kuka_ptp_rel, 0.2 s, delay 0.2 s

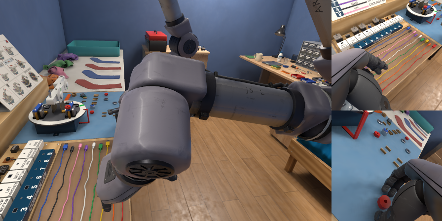R joints -35 1 74 -51 -52 126, 95 -384 16, -1 -4 -100, 3 -100 4, 36, tips 15 22 124, 23 73 125, 5 72 125, -11 40 66, -27 38 59. L joints -35 26 138 51 -86 0, 180 211 269, -53 -26 -81, -77 55 32, 96, tips 15 12 123, 26 -105 124, 5 -106 125, -16 -106 122, -40 -102 103. Torso joints 772. Base. Camera 269 486 568, -38 -80 -46, -91 40 5

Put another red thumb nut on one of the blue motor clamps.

R: GRIP(28.2)
R: SET_thumb({thumb_x -0.2, thumb_y 3.8, thumb_z 0.0})
R: SET_index({index_x 0.2, index_y -3.3, index_z 0.1})
R: SET_middle({middle_x 0.0, middle_y -4.2, middle_z 0.0})
L: PTP_REL {A1 0.02, A2 -0.08, A3 0.00, A4 -0.03, A5 -0.05, A6 -0.02}
